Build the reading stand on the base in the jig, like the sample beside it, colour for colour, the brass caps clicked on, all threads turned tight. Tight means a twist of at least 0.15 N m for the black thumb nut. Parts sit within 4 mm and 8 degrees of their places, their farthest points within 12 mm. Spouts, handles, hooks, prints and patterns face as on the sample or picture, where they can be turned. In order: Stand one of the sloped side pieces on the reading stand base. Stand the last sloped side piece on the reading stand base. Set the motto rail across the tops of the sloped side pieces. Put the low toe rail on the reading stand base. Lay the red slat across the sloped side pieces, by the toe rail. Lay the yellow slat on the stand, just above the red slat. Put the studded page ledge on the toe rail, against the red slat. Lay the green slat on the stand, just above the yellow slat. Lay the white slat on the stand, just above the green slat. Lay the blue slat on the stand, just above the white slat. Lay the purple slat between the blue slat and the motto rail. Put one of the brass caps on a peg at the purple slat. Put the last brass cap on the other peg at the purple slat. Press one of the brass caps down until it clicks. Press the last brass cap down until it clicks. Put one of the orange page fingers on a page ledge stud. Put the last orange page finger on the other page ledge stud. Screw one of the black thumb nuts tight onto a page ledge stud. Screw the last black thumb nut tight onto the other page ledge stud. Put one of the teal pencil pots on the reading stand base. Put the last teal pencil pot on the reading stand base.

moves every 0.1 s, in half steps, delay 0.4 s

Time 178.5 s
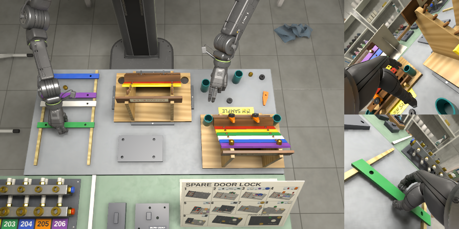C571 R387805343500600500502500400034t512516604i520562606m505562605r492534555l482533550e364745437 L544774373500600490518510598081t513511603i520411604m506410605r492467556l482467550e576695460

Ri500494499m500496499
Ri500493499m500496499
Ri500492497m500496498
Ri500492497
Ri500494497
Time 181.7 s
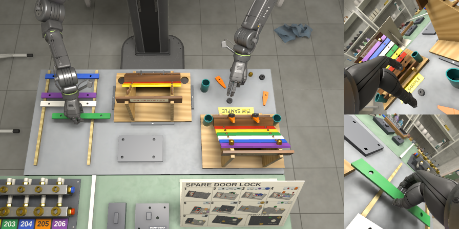C571 R411795352499600500502500400022t513519606i518552605m503553605r492534555l482533550e386743446 L569774381500599490518510598081t513511603i520411604m506410605r492467556l482467550e601695468

hold
hold
hold
hold
hold
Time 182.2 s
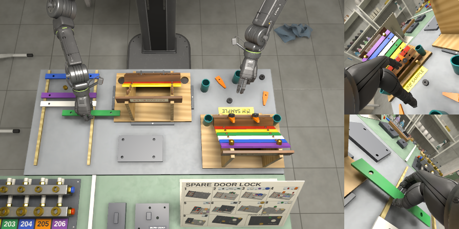C571 R416795353500600500502500400022t513519606i518552605m503553605r492534555l482533550e390743447 L573774383500600490519510598081t513511603i520411604m506410605r492467556l482467550e605695469

hold
hold
hold
hold
R489494507
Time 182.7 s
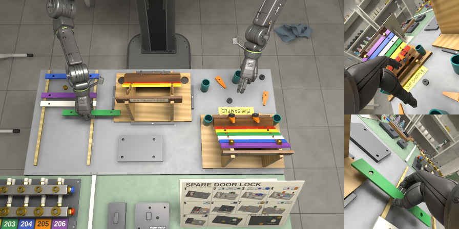C571 R417795353500600500502500400022t513519606i518552605m503553605r492534555l482533550e390743447 L574774383500600490518510598081t513511603i520411604m506410605r492467556l482467550e605695470

R475488513
R452476527
R434464542
R423448564
R424432581
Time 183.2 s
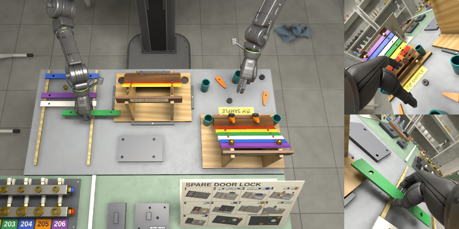C571 R416795353500600500502500400022t513519606i518552605m503553605r492534555l482533550e390743447 L574774383500600490518510598081t513511603i520411604m506410605r492467556l482467550e605695469

R444418598
R475410605498500499500
R514410607490500499500
R551416604479500500500
R583426596469500499500
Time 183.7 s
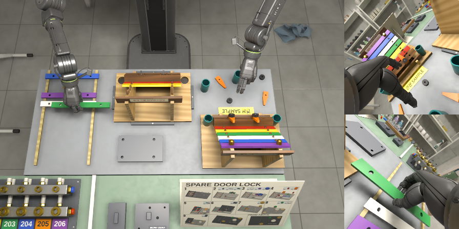C571 R403786363500600499502499400022t513519606i518552605m503553605r492534555l482533550e374738459 L573774383500600490519510598081t513511603i520411604m506410605r492467556l482467550e605695469

R606436588463500499500
R623444577456498499500
R632452567454498498500e542564528
R638460554453500498500e565584519
R643468545453500496500
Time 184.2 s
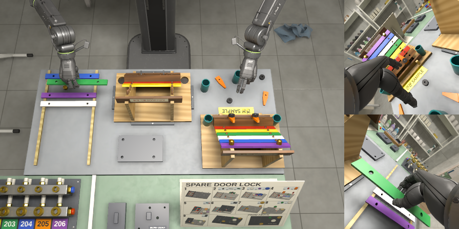C571 R407771381499600490501490401022t513519606i518552605m503553605r492534555l482533550e364732472 L573774383500600490518510598081t513511603i520411604m506410605r492467556l482467550e605695469

R648474536453500496500
R650482531453500496500
R649488520454500498500e629588509
R649498512456500499500e632574506
R647508498465500499500e633560492
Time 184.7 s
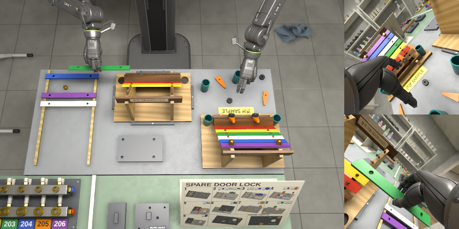C571 R435762393500591459502459409022t513519606i518552604m503553605r492534555l482533550e377749478 L573774383500600490518510598081t513511603i520411604m506410605r492467556l482467550e605695469

R643518485473500498500e630546480
R626530466
R606540452492498499500
R574546446
R542544446
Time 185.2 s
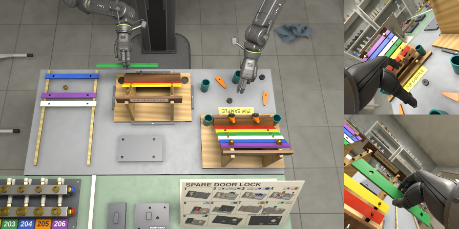C571 R464761394500576435501435424022t513519606i518552604m503553604r492534555l482533550e402763478 L574774383500600490518510598081t513511603i520411604m506410605r492467556l482467550e605695469

R520536458
R505524470
R499514485
hold
hold
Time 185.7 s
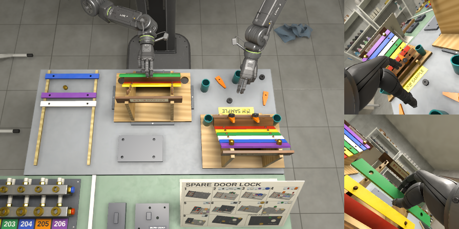C571 R481769385501573431501431427022t513519606i518552604m503553604r492534555l482533550e417766472 L574774383500600490518510598081t513511603i520411604m506410605r492467556l482467550e605695469

hold
hold
hold
hold
R496498501
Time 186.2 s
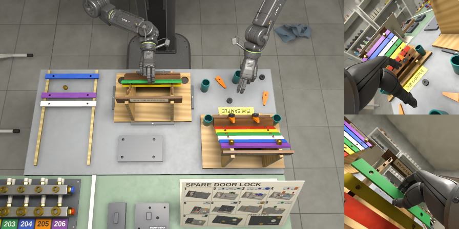C571 R482772382501573432501432427022t513519606i518552604m503553604r492534555l482533550e418765471 L574774383500600490518510598081t513511603i520411604m506410605r492467556l482467550e605695469

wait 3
R497498501504500501500
R498498499508500501500
R499496497512500502500
R499498496516500503500
R498500493514498502500
R498502493
R498504493
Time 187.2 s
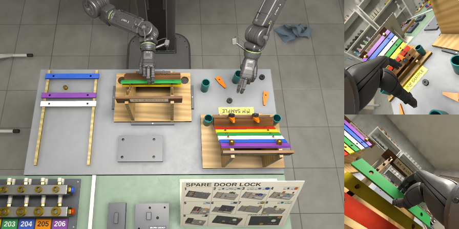C571 R481772382501574433502433426022t513519606i518552604m503553604r492534555l482533550e417765471 L574774383500600490518510598081t513511603i520411604m506410605r492467556l482467550e605695469

R499506491502500501500
R499508489
R499508489
R499506491
R497504495
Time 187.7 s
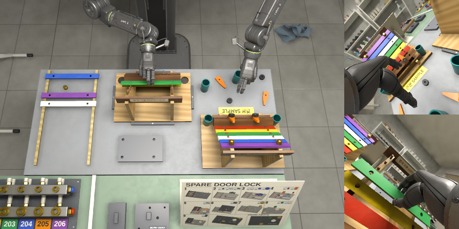C571 R481772380500579439503439421022t513519606i518552604m503553604r492534555l482533550e418765469 L574774383500600490518510598081t513511603i520411604m506410605r492467556l482467550e605695469

R497502497
hold
hold
R497500501
hold
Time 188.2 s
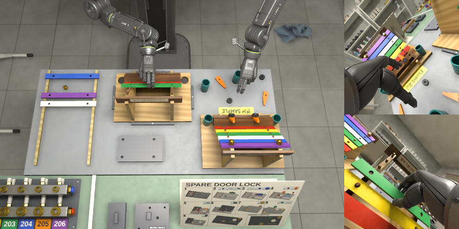C571 R481774378500579439503439421022t513519606i518552604m503553604r492534555l482533550e419764468 L574774383500600490518510598081t513511603i520411604m506410605r492467556l482467550e605695469

hold
R497500501t500504500i500501501m500501501
Rt500499500i500499500m500499500
Ri500501500m500501500
R499498502t500498499i500501499m500501499
R499494504t500498500i500502500m500503500e498498493
R499490508t500497500i500503500m500503500
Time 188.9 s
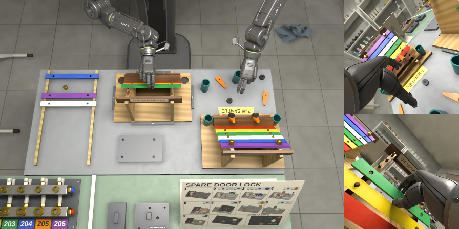C571 R481774378500579439503439421022t513518606i518553605m503553605r492534555l482533550e419764467 L574774383500600490518510598081t513511603i520411604m506410605r492467556l482467550e605695469

R497482516t500495500i500508501m500508501
R493474523t500498499i501507500m501507500
R472476535t500500499i501506500
R445482541t500502499i501503500m502503500
R411498543e415494542
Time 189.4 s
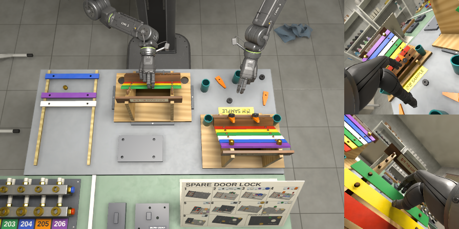C571 R481773378500579439503439421029t513515606i518556605m503556605r492534555l482533550e419764467 L574774383500600490518510598081t513511603i520411604m506410605r492467556l482467550e605695469

R385510539e393484548
R368522534e379474552
R358528524e376464553
R355532515e380454548
R353532506503500499500e386444542
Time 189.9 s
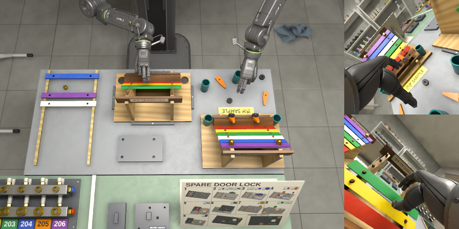C571 R475770384500579439503439421037t513514604i519563605m505563605r492534555l482533550e412765472 L574774383500600490518510598081t513511603i520411604m506410605r492467556l482467550e605695469

R353532495513502500500e392434524
R353534487523502499500e396424505
R354534477535502501500e402414484
R355534469544502501500e410406467
R358534459548502501500
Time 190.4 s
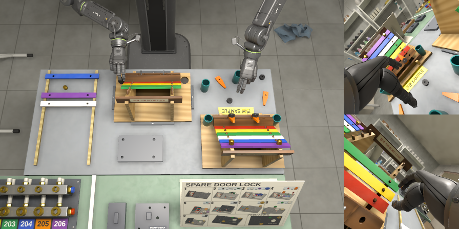C571 R448776388500580439503439420036t513515604i519563605m505564605r492534555l482533550e388757481 L574774383500600490518510598081t513511603i520411604m506410605r492467556l482467550e605695469

R360534453551502499500
R361534448551502499500
R367534443551502499500
R374534441547502498500
R388534442542502499500
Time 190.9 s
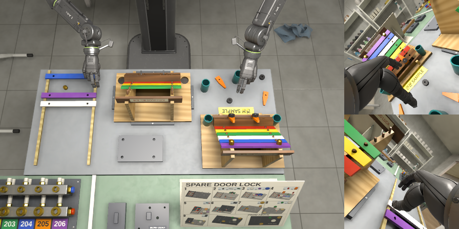C571 R420784384500591459503459409037t513515604i519563605m505564605r492534555l482533550e369741479 L573774383500600490518510598081t513511603i520411604m506410605r492467556l482467550e605695469

R411532449532502498500
R435530459
R462526475511500499500
R481520488
R492512498
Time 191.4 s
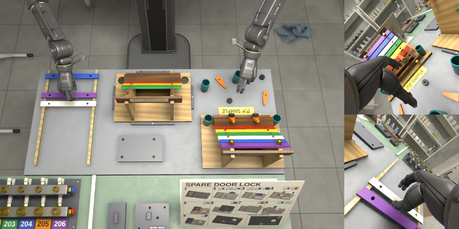C571 R395792374500600491502491400037t513515604i519563605m505564605r492534555l482533550e364729467 L573774383500600490518510598081t513511603i520411604m506410605r492467556l482467550e605695469

hold
hold
hold
hold
hold
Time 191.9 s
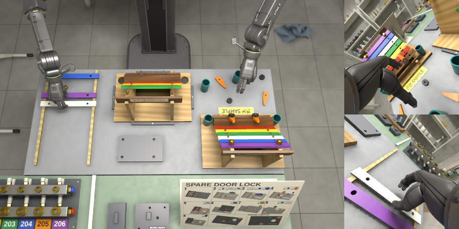C571 R386797368500600500502500400037t513515604i519563605m505564605r492534555l482533550e367729460 L573774383500600490519510598081t513511603i520411604m506410605r492467556l482467550e605695469

hold
R501500503
R503500503
hold
R501498503
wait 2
R499504502t500503500i500499500m500499500
R500510500t500509499i500496500m500496499r500500499l500500499
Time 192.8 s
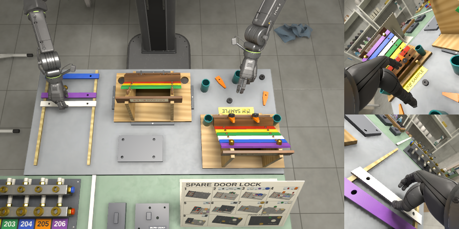C571 R387797368500600500502500400037t513515604i519563605m505564605r492534555l482533550e367729460 L573774383500600490518510598081t513511603i520411604m506410605r492467556l482467550e605695469

R500522500t500503500i500499500m500499500r500501500
R500530500t499498500r500500501l501500500
R499534502r500500501
R499534502
R499528502
R499520502
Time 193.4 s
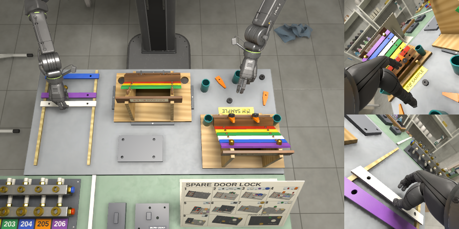C571 R387799368500600500502500400029t513520604i519561605m505562605r492534555l482533550e368730460 L573774383500600490518510598081t513511603i520411604m506410605r492467556l482467550e605695469

R499512502
hold
hold
hold
hold
